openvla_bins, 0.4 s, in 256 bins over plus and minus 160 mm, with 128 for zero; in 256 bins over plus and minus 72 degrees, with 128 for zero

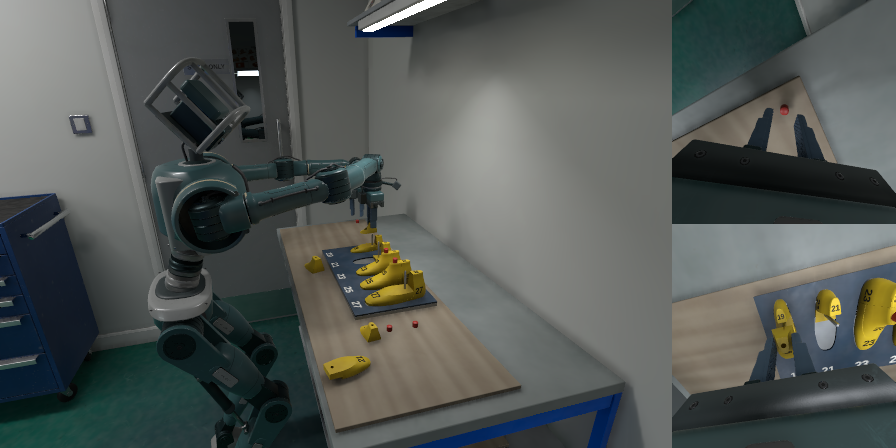R 125 -3 1292, 3 93 35, 24 34 -91, 22. L 92 -48 1610, 4 94 35, 89 12 -43, 31. Base. Camera 579, -4 -94 -35

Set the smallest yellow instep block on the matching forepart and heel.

128 134 130 128 128 127 25 128 128 128 128 128 128 71 128 128 128
